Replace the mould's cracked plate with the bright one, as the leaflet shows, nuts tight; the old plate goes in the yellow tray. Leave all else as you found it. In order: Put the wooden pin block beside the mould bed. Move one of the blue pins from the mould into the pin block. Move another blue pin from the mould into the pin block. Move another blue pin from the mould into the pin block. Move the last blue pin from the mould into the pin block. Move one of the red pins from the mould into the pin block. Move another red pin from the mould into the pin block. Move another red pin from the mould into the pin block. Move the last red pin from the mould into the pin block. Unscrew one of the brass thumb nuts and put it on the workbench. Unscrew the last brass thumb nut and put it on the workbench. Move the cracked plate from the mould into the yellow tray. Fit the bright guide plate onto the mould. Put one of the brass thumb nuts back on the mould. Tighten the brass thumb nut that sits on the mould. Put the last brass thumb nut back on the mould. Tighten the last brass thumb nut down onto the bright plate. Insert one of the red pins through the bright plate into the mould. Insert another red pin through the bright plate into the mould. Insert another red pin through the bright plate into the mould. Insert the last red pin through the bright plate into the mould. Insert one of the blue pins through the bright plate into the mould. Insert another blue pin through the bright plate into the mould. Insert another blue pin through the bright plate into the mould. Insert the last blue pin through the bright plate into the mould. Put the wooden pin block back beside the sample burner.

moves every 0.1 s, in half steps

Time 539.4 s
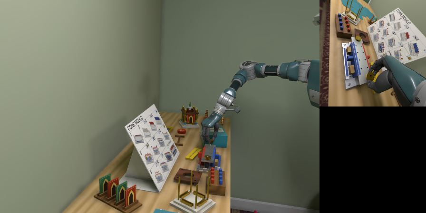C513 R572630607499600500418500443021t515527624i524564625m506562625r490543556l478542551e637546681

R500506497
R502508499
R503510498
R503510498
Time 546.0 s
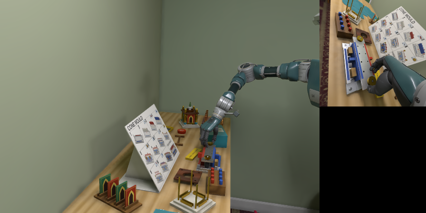C513 R571634602500600500418500443044t507513624i523572625m506572625r490540566l478539560e634549678

R473498465t509503500e475504471
R461498485t509510500e478496474
R456498508t504514499
R467498533t499514499
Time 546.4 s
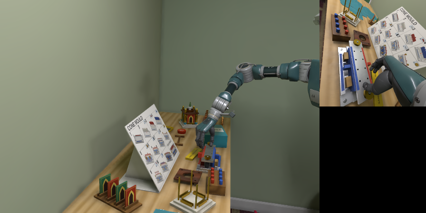C513 R564633598500600500418500442037t524520624i523572625m506572625r490540566l478539560e629549672

R486500548t494509499
R512502546t495503500
R534502534t493496501
R544502512t493491502
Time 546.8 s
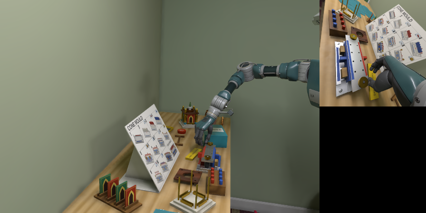C513 R565633607500600500418500443022t514535622i523572625m506572625r490540566l478539560e633547677

R547502489t496486503
R536502468t501485503
R519500455t504490502
R492500453t507496501
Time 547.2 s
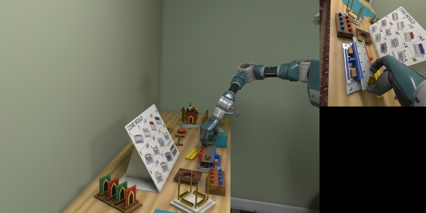C513 R571634602500600500418500442045t509513625i523572625m506572625r490540566l478539560e634549678

R472500461t508503500
R458498484t508509500
R452498509t503513499
R465498537t499511499
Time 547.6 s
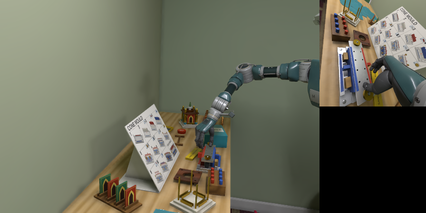C513 R563634598500600500418500442038t523519625i523572625m506572625r490540566l478539560e629549672

R485500552t496508499
R515500549t495503499
R538500536t493497500
R550502512t494492501
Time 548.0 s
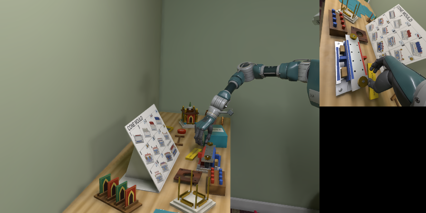C513 R565633607500600500418500443025t514532622i523572625m506572625r490540566l478539560e633548677

R550502490t497488502
R536502465t501487503
R520502450t504491502e483506481
R491500449t506497501
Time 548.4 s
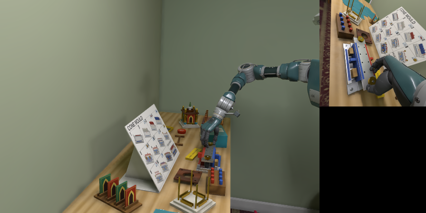C513 R571634601500600500418500442042t512515625i523572625m506572625r490540566l478539560e634549678

R470498460t505502500
R455498487t503505500
R452498516t501505500
R468498540t499504500
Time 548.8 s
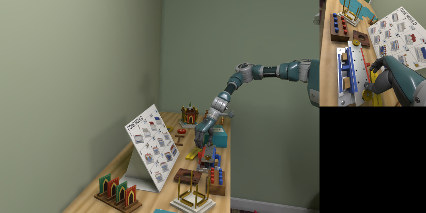C513 R562634599500600500418500442037t519520625i523572625m506572625r490540566l478539560e629549671

R489500554t496503500
R519500551
R541500537t497498500
R556498510
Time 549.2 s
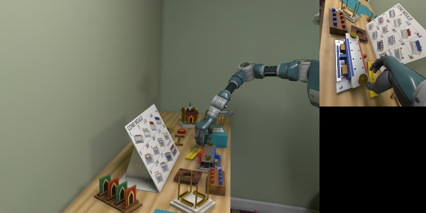C513 R566634608500600500418500443035t515522625i523572625m506572625r490540566l478539560e634547678

R556500490
R536500485t500499500
R514500492
hold
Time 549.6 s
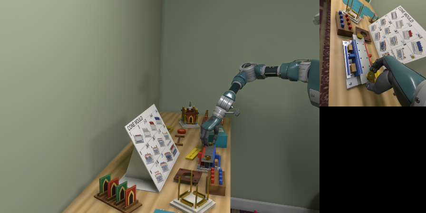C513 R572634607500600500418500443036t515521625i523572625m506572625r490540566l478539560e637549681

hold
R503498498500504500500t500506500i500495500m500495500
R504498499500506500500
R504500499500508500500t500506500i500495500m500495500
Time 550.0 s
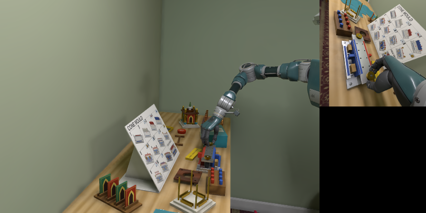C513 R572634607500600500417500445027t515526625i523568625m506568625r490540566l478539560e637549681

R503500498500508500500t500505500i500495500m500495500
R502500496500506500500t500505500i501500500m500495500
R503500498500506500500t501501500i500499500m500499500
R503500498500508500500t502516495i499492498m500494497r500500499l500500499
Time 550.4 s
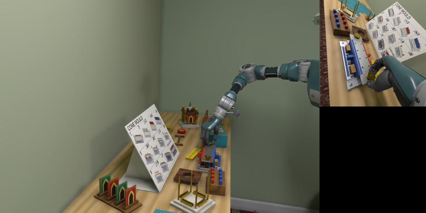C513 R572634607500600500414500449024t514528625i524567626m506566626r490540566l478539560e637550681

R503500498502510499500t504528489i498486496m499488494r500500497l501500497
R503500498502522499500t504529488i498486495m499487494
R502498496501536502500t505529488i498485495m499486494r500500497l501501497
R502498496501548502500t507532486i497483494m500484493r500500497
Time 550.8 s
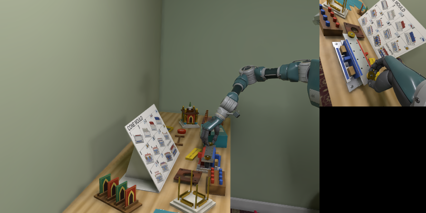C513 R573634607500600500406500466020t512531624i524566625m506565625r490540562l479540556e637553680

R502498499500556500500t508535483i497482493m500483492r500500497l500500498
R500498497500558500500t508537482i497481493m499482492r500500497l500500498e483518478
R502498496501560502500i497480493r500500497l500500498
R502498496501560502500l500501498
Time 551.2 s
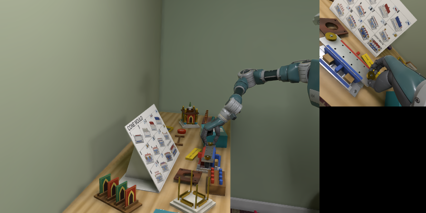C513 R573634607500600500400500508019t513531624i524566625m505564625r490540559l479540553e635557676

R500498497502560499500
R500498497502558499500r500501498l500501498
R500498497503558500500
R499498498501560502500
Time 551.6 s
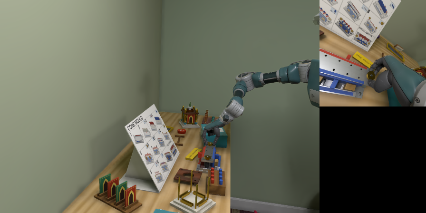C513 R573634606500600500412500547019t512531624i524565625m504564624r490541557l478541551e630562669

R499498498500560500500t509537482m501483492r499501499
R499498498500560500500
R499496498502560499500
R499498498502560499500r500502499e476506453
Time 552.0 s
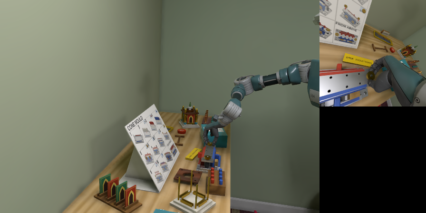C513 R573634606500600500439501580019t513531624i524565625m506564625r490541556l478541551e626566660

R499498498500556500500e472486456
R499496498500536500500
hold
R500496500500504500500
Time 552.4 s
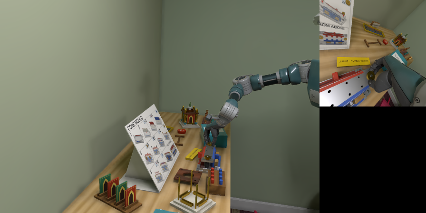C513 R573634606500600499458501591019t512531624i525565625m507564625r490543556l478541551e622565654

Rt511537482
hold
Rt508529488i497485495m499487494
Rt502510497i499495498m500495498
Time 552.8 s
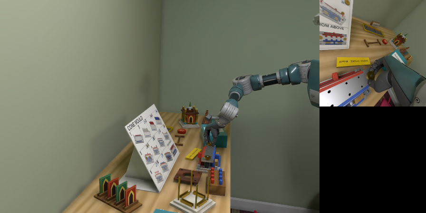C513 R573634606500600499458501591019t513530624i524565625m506564625r490543556l478541551e622565654

Rt499500500i500501500m500501500
R499496498t499499500
Rt500499500i500502500m500502500
Rt500500499i500503500m500502500
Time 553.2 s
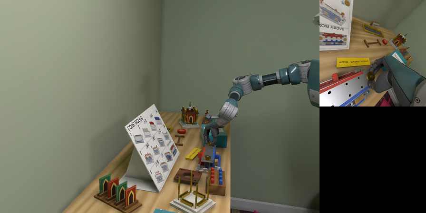C513 R573634606500600499458501591025t511527624i525567625m506566625r490543556l478541551e622565654

R502498499t501495499i500506500m500506500r500499501l500499501
Rt503492500i500507500m500508500r500499502l501498503
Ri499504500m500505500r500498506l501498505
Rt502497500r500499504
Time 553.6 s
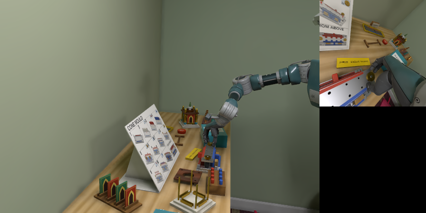C513 R573634606500600499458501591039t514519624i524573625m506573625r490541560l479539555e622565654

Rt501500500
Rr500498503l500500502
Rr500498503
Rr500499503l500500502
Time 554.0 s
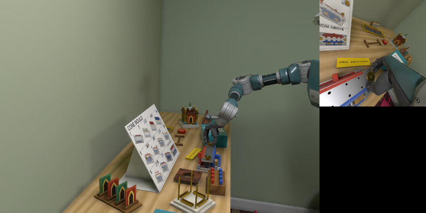C513 R573634606500600499458501591039t515520624i524573625m507573625r490539564l479539558e622565654

Rl500500502
Rr500501501
R502498499500494500500r500501501
R502498499500460500500r500501501
R502498499500426500500
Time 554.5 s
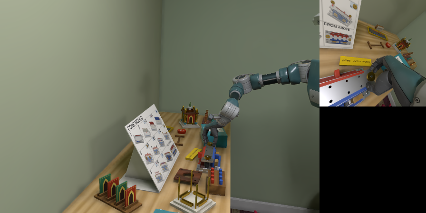C513 R572634606500600500442501581039t515520624i524573625m506573625r490540565l478539559e622563656

R503500500500408500500r500500501
R504500499500404500500
R503498498500402500500
R502498499498402501500
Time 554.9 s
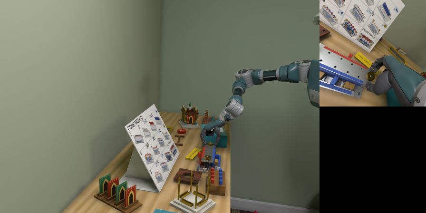C513 R573633606501600501403500526038t515520624i524573625m507573625r490540566l478539559e629557670

R502500499498402501500
R502500499498404501500e531462544
R502500499499406498500
R500498500499412498500
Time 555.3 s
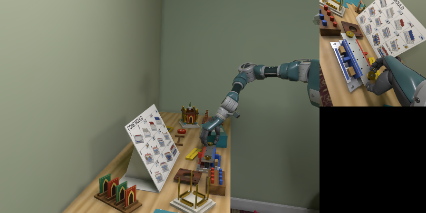C513 R573634607501600501409501459038t515520624i524573625m506573625r490540566l478539559e635549679

R499498498498440501500
R499496498
R502498499498494501500
hold
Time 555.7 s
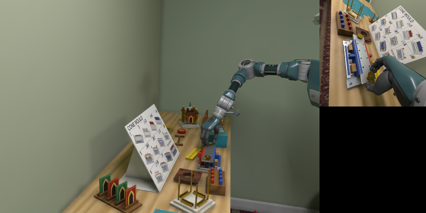C513 R572634607500600500418500442038t515520624i524573625m506573625r490540566l478539559e635544679

hold
R502500496500504500500t500501500i500499500m500499500
R502500496500508500500t500504500i500496500m500496500
R503498498500508500500m500496500
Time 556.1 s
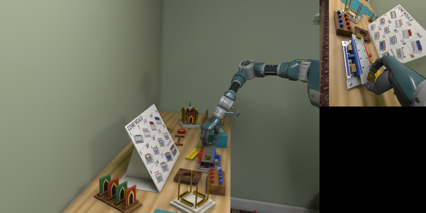C513 R572634607500600500416500445034t515522624i524571625m506571625r490540566l478539559e635545679

R502498499500508500500t500504500i500496500m500496500
R502498499500508500500t500503500i500496500m500496500
R503500498500506500500t500503500i500496500m500496500
R503498498500506500500t500503500i500496500m500496500
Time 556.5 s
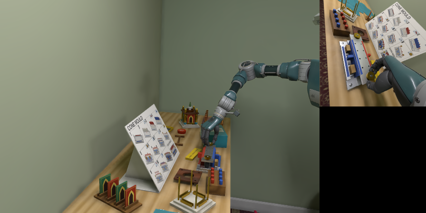C513 R572634607500600500414500449026t515526624i524567625m506566625r490540566l478539559e635546680

R502500499502510499500t500503500i500496500m500496500
R502500499502522499500t500499500i500501500m499500500
R503500498500536500500t501514496i499494498m499494497r500500499l501500499
R504500499501548502500t504529489i498486495m499487494r500500497l501500497
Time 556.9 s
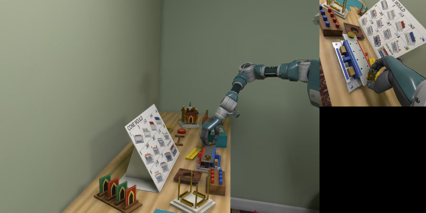C513 R572634607500600500404500471022t513528623i524565625m506565625r490540565l479539558e636551679

R503498498501556502500t506538483i497481493m500482491e489520486
R502498499501558502500t506536484r500500497l501500497
R502498499500560500500t507535484i497481493m499480491r500500497
R502498499500560500500t508536484r500500497l500500498
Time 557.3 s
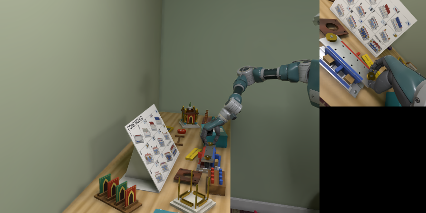C513 R572634606500600499400500507019t511530623i525564625m506565625r490540561l479539555e633554676

R503498500502560499500r500500497l500500498
R502498499503560500500
R502498499503556500500t511535484r500501497l500501498
R503498500500544500500
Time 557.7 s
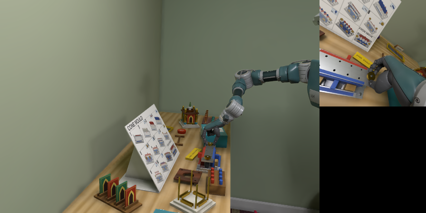C513 R573634606500600500411500546018t510530623i526563625m505564625r491540558l479540553e628558668

R501498502500530500500
R501498502502522499500t513535484i495482493r499501499l500501499
R503498500500496500500
Rt514535483l500501499
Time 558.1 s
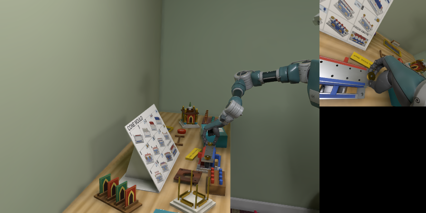C513 R573634606500600499414500551018t511530623i526563625m505563624r490541557l478541552e627559666

R504498499t514536483r500501499l500501499
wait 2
R502498499t509526490i496486495m500487494r500501500
R502496499t502508498i499496499m500496499r499500500
Rt499500500i500501500m500501500r500499500
Rt500499500i500501500m500501500
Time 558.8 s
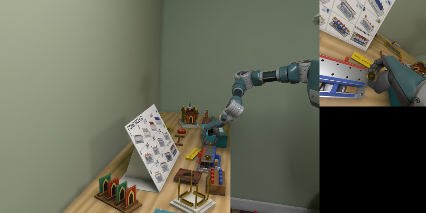C513 R573634606500600499414500550022t511528624i526565625m504565625r490542556l478542551e627559667

Rt501499500i500502500m500501500
Rt501499500i500502500m500502500
Rt501494500i499506500m500506500r500500502l500499501
Rt502491500i499509500m501507500r500499506l500499503
